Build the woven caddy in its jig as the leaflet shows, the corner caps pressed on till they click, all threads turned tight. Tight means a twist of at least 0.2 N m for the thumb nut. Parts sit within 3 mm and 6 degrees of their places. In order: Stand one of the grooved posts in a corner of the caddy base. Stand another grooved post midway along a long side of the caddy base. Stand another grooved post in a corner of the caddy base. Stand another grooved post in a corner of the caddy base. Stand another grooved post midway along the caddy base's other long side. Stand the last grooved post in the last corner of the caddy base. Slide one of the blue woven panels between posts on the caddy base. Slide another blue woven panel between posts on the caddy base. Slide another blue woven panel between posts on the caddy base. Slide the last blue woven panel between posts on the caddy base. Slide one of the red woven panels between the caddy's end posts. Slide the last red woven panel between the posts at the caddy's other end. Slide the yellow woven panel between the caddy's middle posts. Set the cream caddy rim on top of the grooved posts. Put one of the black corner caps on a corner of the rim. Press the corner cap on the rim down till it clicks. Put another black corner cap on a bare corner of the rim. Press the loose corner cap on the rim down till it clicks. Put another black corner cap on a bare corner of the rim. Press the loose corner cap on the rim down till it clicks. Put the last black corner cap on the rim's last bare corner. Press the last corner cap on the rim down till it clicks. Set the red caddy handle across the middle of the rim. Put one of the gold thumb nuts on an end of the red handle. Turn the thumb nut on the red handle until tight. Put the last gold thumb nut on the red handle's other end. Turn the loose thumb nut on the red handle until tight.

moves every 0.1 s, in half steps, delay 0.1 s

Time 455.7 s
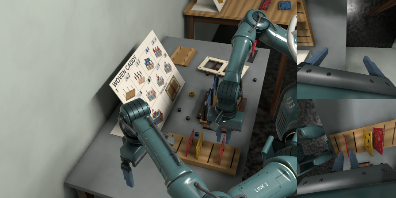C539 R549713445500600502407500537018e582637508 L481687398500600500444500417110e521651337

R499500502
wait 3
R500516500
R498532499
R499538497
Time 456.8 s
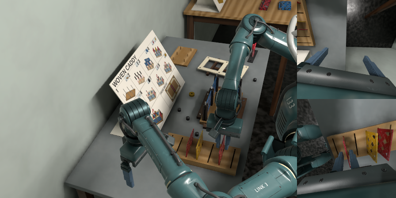C539 R549721445500600502407500537018e580641508 L481687398500600500444500417110e521651337

hold
hold
R500500500500500500481
hold
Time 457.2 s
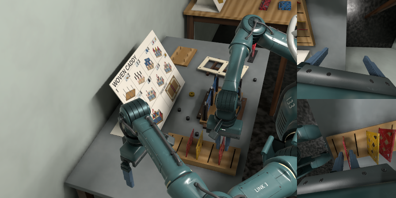C539 R549722445500600502407500537018e579641508 L481687398500600500444500417110e521651337

hold
hold
hold
hold
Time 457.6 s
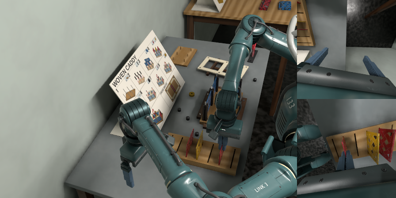C539 R549722445500600502407500537001e579641508 L481687398500600500444500417110e521651337

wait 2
R500478500
R499454502
R501424503
R502406505500502500500
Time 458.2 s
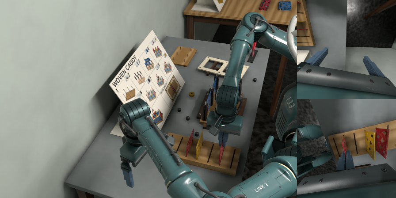C539 R549716445500600502407500537001e580639508 L481687398500600500444500417110e521651337

R508404521500512500500
R514416543500522500500
R520440563500532500500
R525460574500536500500e559472554
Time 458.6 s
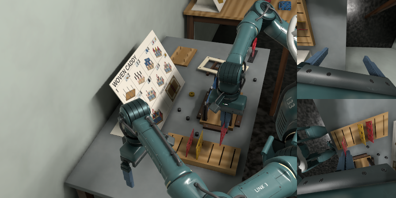C539 R551697451500600501412499547001e587631513 L481687398500600500444500417110e521651337

R525470578500540500500e562478553
R525470578500540500500e563482551
R524472580501540498500e564488549
R524474580501540498500e565492546
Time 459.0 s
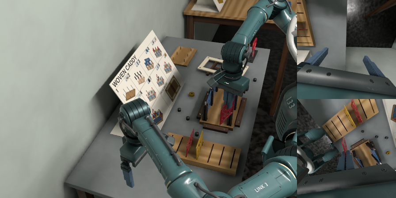C539 R556690467500600501428499570001e600626524 L481687398500600500444500417110e521651337

R522478579500540500500e566496544
R521482581500540500500e565500541
R521488581500540500500
R521494581500542500500
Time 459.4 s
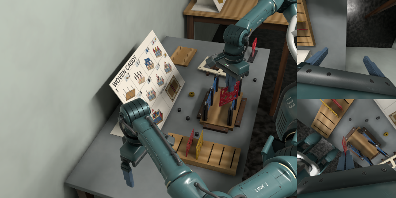C539 R560686484500600500451500587001e614625534 L481687398500600500444500417110e521650337

R521498583502542501500
R517502586502540501500
R517506586501540498500
R517508586501540498500e552514521
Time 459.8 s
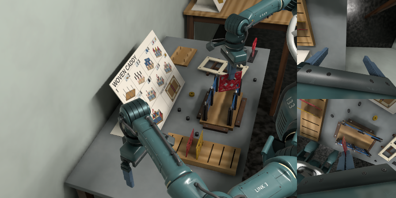C539 R565686501500600501479499598001e627628541 L481687398500600500444500417110e521651337

R517508586500540500500
R517508586502540501500
R517508586500540500500
R516508583500540500500
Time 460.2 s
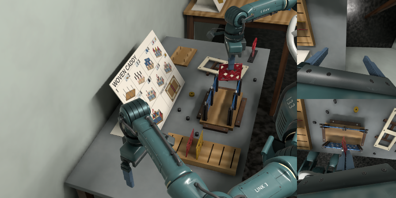C539 R568688519500600501508499600001e637632545 L481687398500600500444500417110e521651337

R515508576500536500500
R512508567502530501500
R509512550502524501500
R507516534500516500500
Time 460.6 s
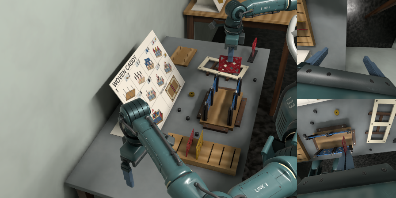C539 R571690535500600500534500594001e645638548 L481687398500600500444500417110e521651337

R503518519500508500500e506502501
R501516507
R500508500
R500504500
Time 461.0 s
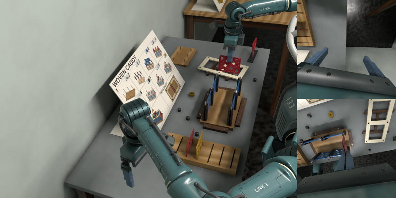C539 R572693538500600500537500593001e646638549 L481687398500600500444500417110e521651337

hold
hold
hold
R498506499499500497500
R498514499
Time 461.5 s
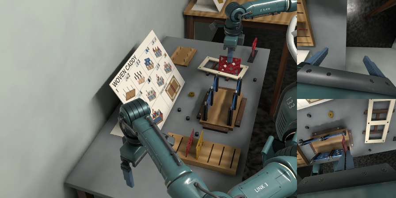C539 R572693538501600500537500593001e646639549 L481687398500600500444500417110e521651337

R500522500
R502524501
R503522499
R500518500
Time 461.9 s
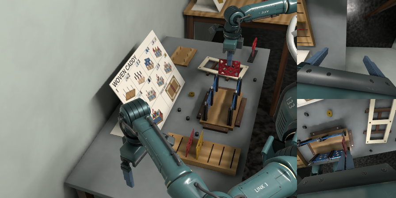C539 R572697538501600500537500593001e646640549 L481687398500600500444500417110e521651337

R498512499
R500508500
R500506500
R500506500
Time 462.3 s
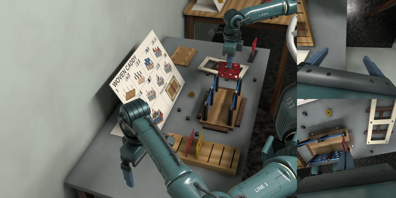C539 R572700538501600500537500593001e645641550 L481687398500600500444500417110e521651337

R500506500
R500506500
hold
hold
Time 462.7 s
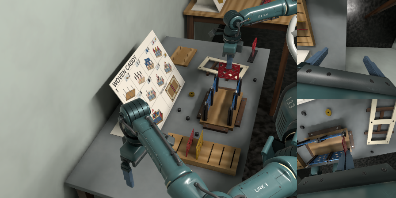C539 R572701538501600500537500593001e645641550 L481687398500600500444500417110e521651337

hold
R500520500
R500544500
R500564500
R500570500
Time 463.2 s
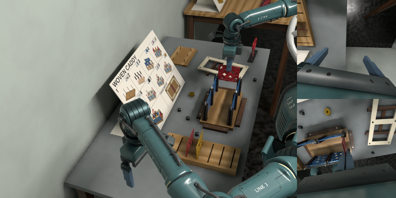C539 R572705538501600500537500593001e645643550 L481687398500600500444500417110e521651337

R502560501
R502546501e490510502
R500530500
R498520499
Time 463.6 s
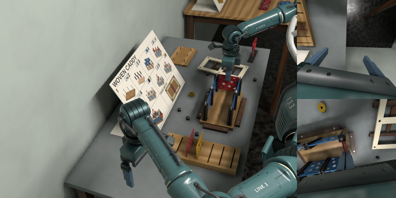C539 R572719538501600500537500593001e643647552 L481686398500600500444500417110e521650337

R500510500
R500506500
hold
hold
R502506501500500500517
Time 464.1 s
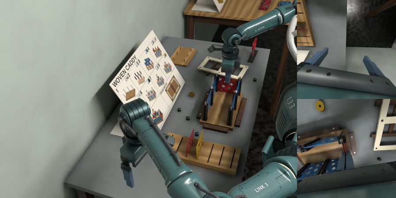C539 R572720538501600500537499593001e643647552 L481687398500600500444500417110e521651337

hold
hold
hold
R498486499
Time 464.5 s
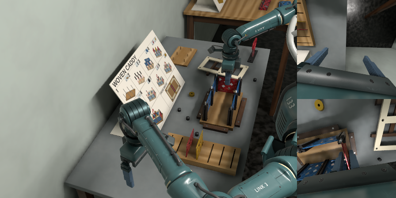C539 R572721538502600500537499593018e643647552 L481687398500600500444500417110e521651337

R498466499
R498436499
R500410496500498500500
R492412483500492500500
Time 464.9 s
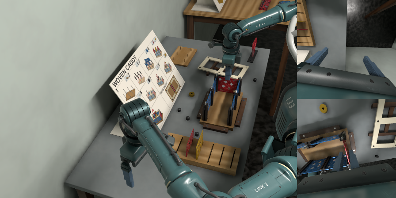C539 R572711538501600500537499593018e644645551 L481687398500600500444500417110e521651337

R480440465500480500500e480466487
R469474447501470498500
R463494434501464498500
R460504426500462500500
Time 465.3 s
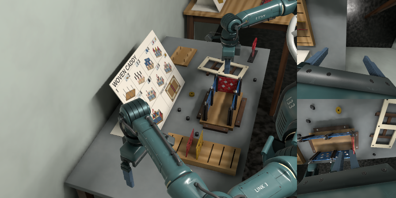C539 R566701527502600501519499598018e637638548 L481687398500600500444500417110e521651337

R459506423499460502500
R457506424500460500500
R457506424498460499500e432486475
R457506424498460499500
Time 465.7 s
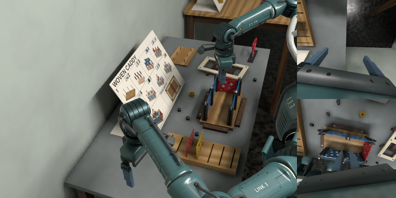C539 R557702512502600501490499599018e623636544 L481687398500600500444500417110e521651337

R458506425499460502500
R458506425499460502500
R458506425500460500500
R458508425500460500500
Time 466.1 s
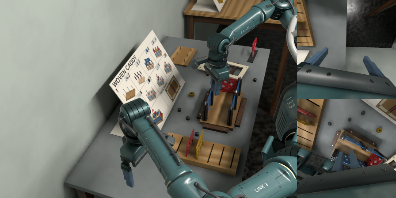C539 R549703496502600501462499592018e609635537 L481687398500600500444500417110e521651337

R456506426499460502500
R455508428499462502500
R454508430500460500500
R452510429500460500500e441508446
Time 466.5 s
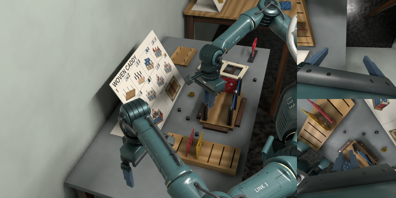C539 R541705483501600501440499580018e599637531 L481687398500600500444500417110e521651337

R452510431500460500500
R452510431500460500500
R449510432499460502500
R452510435499462502500
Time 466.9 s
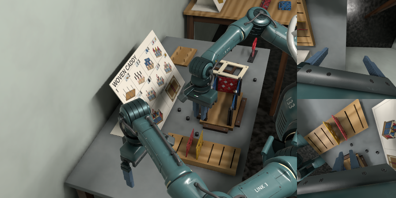C539 R531707468501600502419500559018e587640519 L481687398500600500444500417110e521651337

R457510444499468502500
R465512456500474500500
R474518469500482500500
R485522480500488500500
